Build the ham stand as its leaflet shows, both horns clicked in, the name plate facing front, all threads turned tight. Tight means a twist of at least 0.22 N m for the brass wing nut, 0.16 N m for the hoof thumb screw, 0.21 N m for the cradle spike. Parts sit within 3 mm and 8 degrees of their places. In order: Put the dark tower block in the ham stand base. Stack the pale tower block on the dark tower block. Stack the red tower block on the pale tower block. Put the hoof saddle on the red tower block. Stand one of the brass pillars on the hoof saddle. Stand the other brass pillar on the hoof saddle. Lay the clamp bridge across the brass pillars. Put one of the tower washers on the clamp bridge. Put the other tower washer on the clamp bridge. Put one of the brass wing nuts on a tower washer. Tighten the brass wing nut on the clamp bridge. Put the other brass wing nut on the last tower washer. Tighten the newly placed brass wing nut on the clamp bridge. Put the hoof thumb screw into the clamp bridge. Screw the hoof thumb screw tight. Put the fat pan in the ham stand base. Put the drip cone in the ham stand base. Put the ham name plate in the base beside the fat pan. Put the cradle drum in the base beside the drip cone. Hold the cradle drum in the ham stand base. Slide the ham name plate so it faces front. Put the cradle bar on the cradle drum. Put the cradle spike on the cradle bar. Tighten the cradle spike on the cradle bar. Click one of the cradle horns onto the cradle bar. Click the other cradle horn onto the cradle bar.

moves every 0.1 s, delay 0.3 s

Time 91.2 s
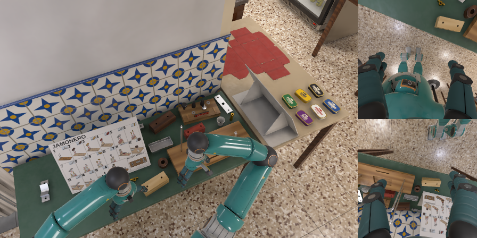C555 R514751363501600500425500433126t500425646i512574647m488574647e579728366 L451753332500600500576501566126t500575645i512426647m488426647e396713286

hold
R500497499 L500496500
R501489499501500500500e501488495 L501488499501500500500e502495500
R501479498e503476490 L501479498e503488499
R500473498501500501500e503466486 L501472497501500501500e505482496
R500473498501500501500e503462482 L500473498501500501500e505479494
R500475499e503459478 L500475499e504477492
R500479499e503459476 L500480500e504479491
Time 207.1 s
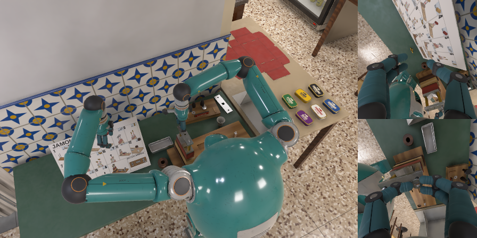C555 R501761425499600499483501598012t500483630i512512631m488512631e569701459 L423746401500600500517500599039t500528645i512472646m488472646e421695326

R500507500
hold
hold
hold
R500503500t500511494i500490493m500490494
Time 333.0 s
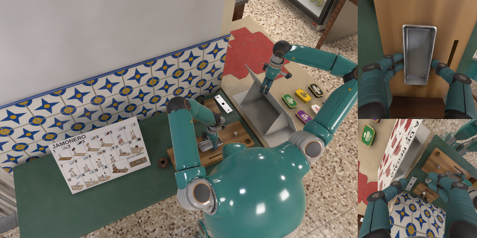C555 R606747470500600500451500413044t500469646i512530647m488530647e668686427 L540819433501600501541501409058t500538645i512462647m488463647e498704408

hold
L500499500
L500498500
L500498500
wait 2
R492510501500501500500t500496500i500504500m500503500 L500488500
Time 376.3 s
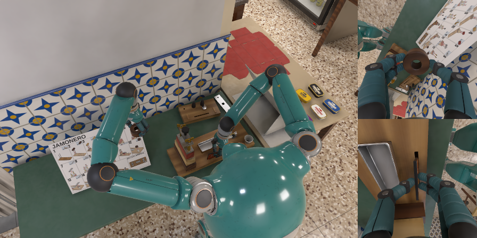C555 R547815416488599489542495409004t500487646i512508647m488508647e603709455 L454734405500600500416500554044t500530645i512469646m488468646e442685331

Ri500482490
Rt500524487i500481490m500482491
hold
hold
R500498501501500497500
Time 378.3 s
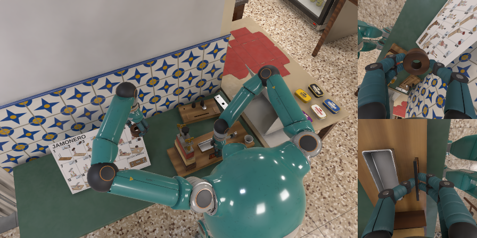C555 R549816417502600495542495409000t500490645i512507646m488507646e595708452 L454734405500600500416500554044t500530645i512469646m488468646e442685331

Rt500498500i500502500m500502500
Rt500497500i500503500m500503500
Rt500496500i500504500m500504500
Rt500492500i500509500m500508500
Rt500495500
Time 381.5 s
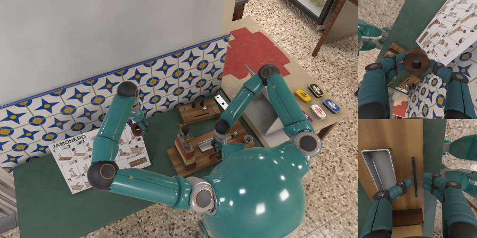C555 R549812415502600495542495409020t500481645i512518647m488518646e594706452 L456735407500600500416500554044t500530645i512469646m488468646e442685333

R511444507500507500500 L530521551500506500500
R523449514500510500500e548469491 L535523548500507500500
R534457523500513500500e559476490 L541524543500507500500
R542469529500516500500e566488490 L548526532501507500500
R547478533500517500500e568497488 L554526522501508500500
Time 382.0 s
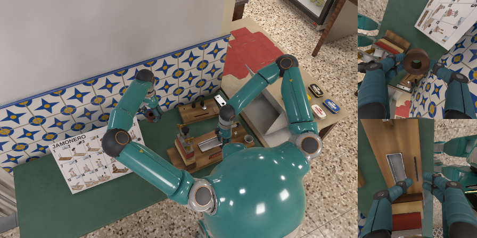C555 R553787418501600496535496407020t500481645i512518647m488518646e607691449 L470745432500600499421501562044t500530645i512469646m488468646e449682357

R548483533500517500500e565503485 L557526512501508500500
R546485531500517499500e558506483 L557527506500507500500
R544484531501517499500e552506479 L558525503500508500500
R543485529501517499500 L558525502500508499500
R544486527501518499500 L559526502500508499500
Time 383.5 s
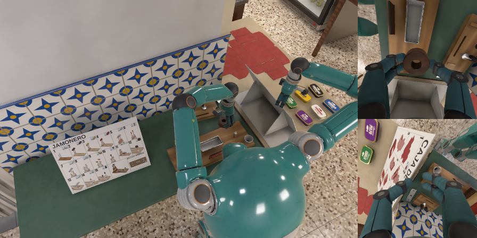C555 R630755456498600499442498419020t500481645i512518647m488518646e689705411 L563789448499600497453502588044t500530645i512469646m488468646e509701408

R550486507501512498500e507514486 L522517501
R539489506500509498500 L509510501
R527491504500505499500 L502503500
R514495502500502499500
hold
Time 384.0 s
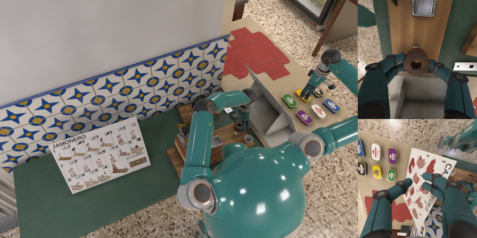C555 R656748460499600500424499434020t500481645i512518647m488518646e695714401 L580799449499600497457502590044t500530645i512469646m488468646e524712410

hold
hold
L496502498500501500500
L493504495500502500500
L492505494500502500500
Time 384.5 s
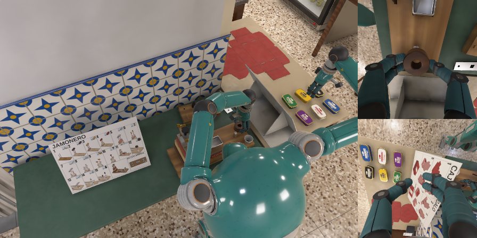C555 R662746461500600500422500437020t500481645i512518647m488518646e696715399 L580799449499600497457502590044t500530645i512469646m488468646e524712410

L493505494500502501500
L495506497
L498506499
L500508500
L500509500
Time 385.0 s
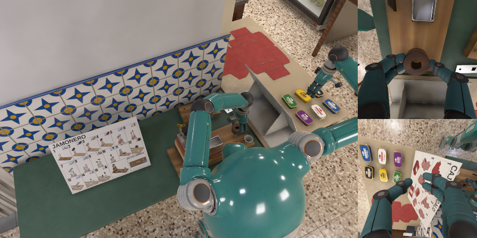C555 R661746461500600500422500437020t500481645i512518647m488518646e696715400 L576802447498600498460501592044t500530645i512469646m488468646e521712410

L500510500
L500509500
L500510500
L500509500
L500506500
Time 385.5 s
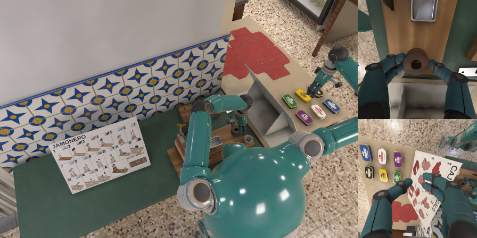C555 R661746461500600500423500437020t500481645i512518647m488518646e696715400 L576807447498600498460501592044t500530645i512469646m488468646e522715410

hold
hold
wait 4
L498499500
hold
L499500501
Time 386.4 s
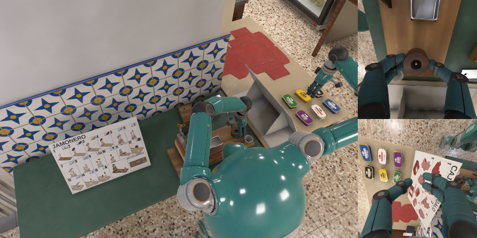C555 R661746461500600500423500437020t500481645i512518647m488518646e696715400 L576809446498600498460501592044t500530645i512469646m488468646e522717411

hold
L499501500
L499508500
L499516501
L499519501
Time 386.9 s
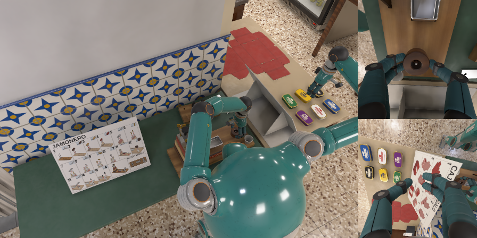C555 R662746460500600500423500437020t500481645i512518647m488518646e696715400 L576809446498600498460502592044t500530645i512469646m488468646e522716411

L499516500t500481495i500517496m500517497
L499509500t500493499i500506499m500506499
Lt500501500i500499500m500499500
Lt500502500i500498500m500498500
Lt500503500i500497500m500497500
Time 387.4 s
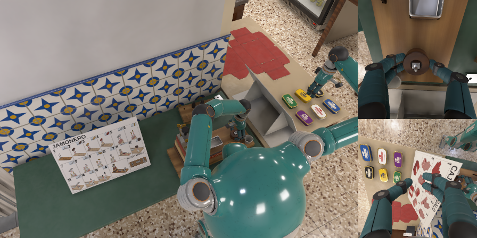C555 R662746461500600500423500437020t500481645i512518647m488518646e696715400 L576816447498600497460502592045t500530645i512469646m488468646e523721411

Lt500504500i500496500m500497500
Lt500507500i500495500m500495500
Lt500505500i500497500
Lm500498500
hold
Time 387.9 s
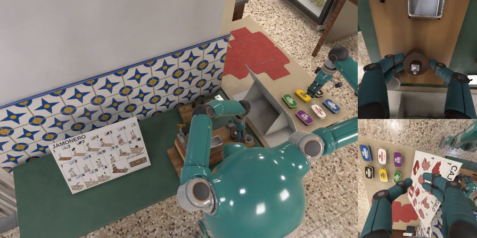C555 R661746461500600500423500437020t500481645i512518647m488518646e696715400 L576817447498600498460501592052t500534645i512465647m488464647e523722411

Lm500501500
L500499500
L500498500
L500498500
L500499500
hold
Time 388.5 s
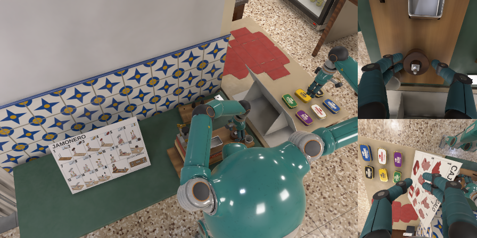C555 R661746461500600500423500437020t500481645i512518647m488518646e696715400 L576816447498600498460501592059t500539645i512462647m488462647e523722411

hold
Rt500497501i500502501m500503501
Rt500484505i500516504m500517504
Rt500467506i500531505m500534505
Rt500453501i500547500m500548500
Rt500459496i500538497m500538497
Ri500528495m500527495
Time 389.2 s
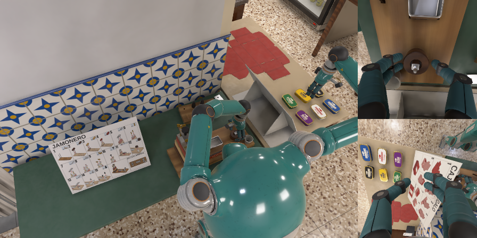C555 R661746461500600500423500437036t500473648i512526649m488526649e696715400 L576816447498600498460501592059t500539645i512462647m488462647e523721411

Rt500487496
hold
hold
hold
L500488500
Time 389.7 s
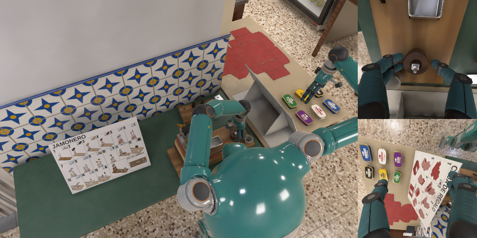C555 R661746461500600500423500437126t500426646i512572647m488573647e696715400 L576816447498600498460501592059t500539645i512462647m488462647e523721411

Rt500501500 L499475500
L494461500501499500500
L487453500500498500500
L473453500500496500500
L459460499500494500500
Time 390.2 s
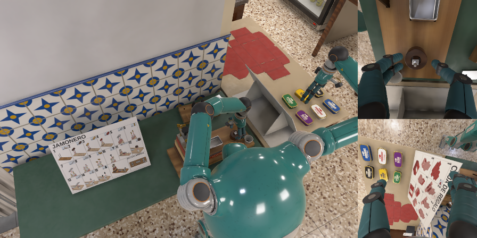C555 R661746461500600500423500437126t500425646i512573647m488574647e696715400 L575809447498600498460501592059t500539645i512462647m488462647e522717411

L448467499500492499500
L444475499499492499500
L441479498499491500500
L442480498499491501500
L442480499500490501500
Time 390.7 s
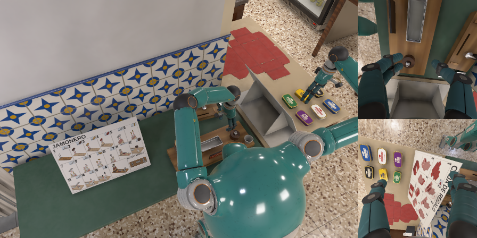C555 R661746461500600500423500437126t500425646i512573647m488574647e696715400 L556787446499600499450500587059t500539645i512462647m488462647e504699407

L442480499500490500500e462484477
L441480498500489500500
L441480498500489500500
L442479499500489500500
L442480499500489500500
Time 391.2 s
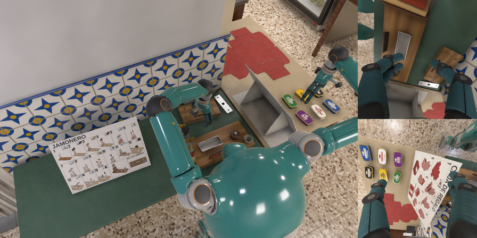C555 R661746461500600500423500437126t500425646i512573647m488574647e696715400 L524776445500600499435501576059t500539645i512462647m488462647e480690396

L442480498500489501500
L442480496500489501500
L443479490500489500500
L446479482500489500500
L451479470500490501500e479491460
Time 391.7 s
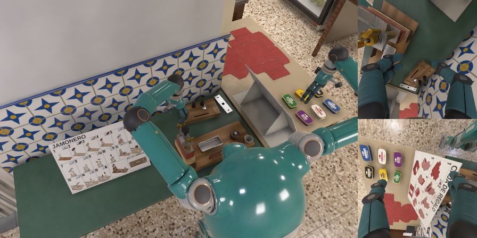C555 R661746461500600500423500437126t500425646i512573647m488574647e696715400 L493765444500600500421500561059t500539645i512462647m488462647e463686381

L459481460500491501500
L466482453500491500500
L470485450499491500500
L473485452499492500500
L476486455499494500500
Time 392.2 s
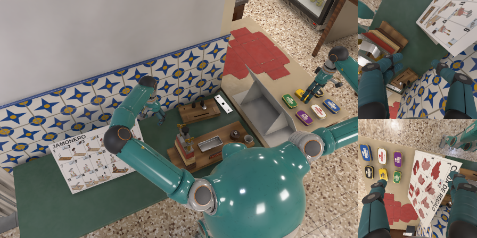C555 R661746461500600500423500437126t500425646i512573647m488574647e696715399 L467754429500600500411500546059t500539645i512462647m488462647e450683361

L482489465500496501500
L488493477500497501500
L494496489499498500500
L498499497
hold
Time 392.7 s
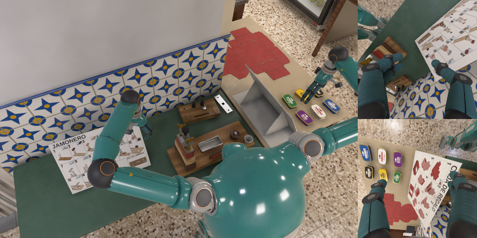C555 R661746460500600500423500437126t500425646i512573647m488574647e696715400 L455747407500600501406500535059t500539645i512462647m488462647e441686334

hold
hold
B501503500
B502508500
B503513500
B505517500
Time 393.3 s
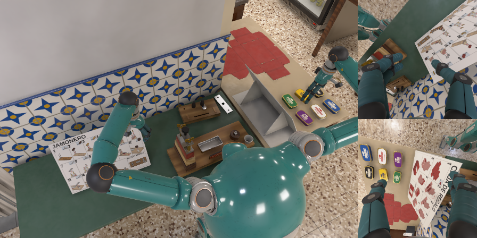C555 R661746461500600500423500437126t500425646i512573647m488574647e696715400 L454747405500600500406500534059t500539645i512462647m488462647e441687331

B506522500
B507526500
B508530500
B509533501
B510535501
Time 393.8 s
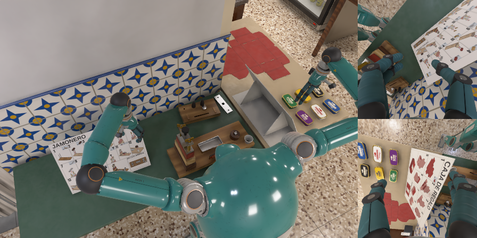C555 R653746459500600500423500437126t500425646i512573647m488574647e688715398 L445747404500600500406500534059t500539645i512462647m488462647e433687330

B510536500
B510537500
B510537500
B510537500
B510535500
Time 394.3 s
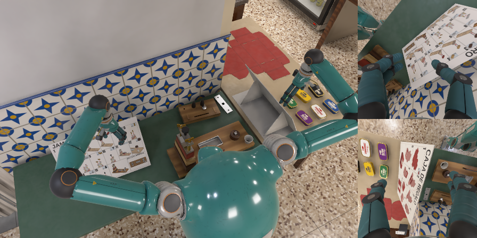C555 R631746457500600500423500437126t500425646i512573647m488574647e666715395 L424747401500600500406500534059t500539645i512462647m488462647e411687327

B509533501
B508530501
B507527500
B506523500
B505519500
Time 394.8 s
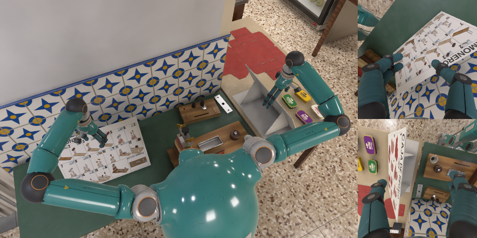C555 R612746454500600500423500437126t500425646i512573647m488574647e647715393 L405747398500600500406500534059t500539645i512462647m488462647e392687324

B504513500
B503508500
hold
hold
hold
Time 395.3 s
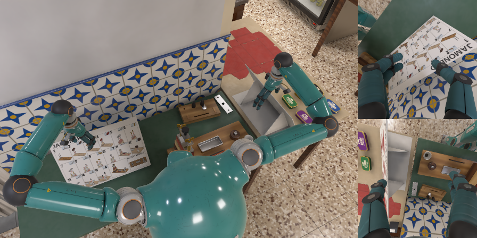C555 R603746452500600500423500437126t500425646i512573647m488574647e638715392 L396747396500600500406500534059t500539645i512462647m488462647e383687323

hold
hold
hold
hold
hold
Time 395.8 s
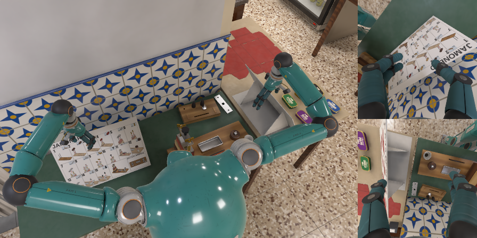C555 R603746453500600500423500437126t500425646i512573647m488574647e637715392 L396747396500600500406500534059t500539645i512462647m488462647e383687323

R497508507t500508500i500492500m500492500
R492518515500501500500t500512500i500489500m500488500
R488528523500502500500t500511500i500489500
R485535530500502500500t500509499i500490499m500490499
R483540535500503500500t500507499i500490499m500490499
R482542536501504501500t500506500i500490500m500489500
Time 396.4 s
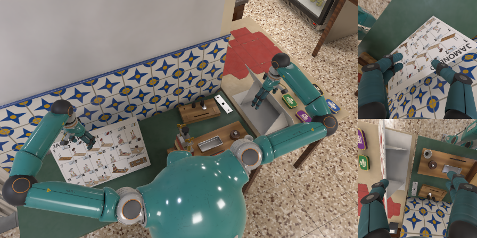C555 R601750456500600499422500437117t500432646i512566647m488567647e637713393 L396747396500600500406500534059t500539645i512462647m488462647e383687323

R482542537501504501500t500506500i500496500m500495500
R482542537501503500500t500507500i500496500m500496500
R481543537501503500500t500502501i500495500m500495500
R481544538501504501500t500499500i500498500m500498500
R481544538501504501500t500502500
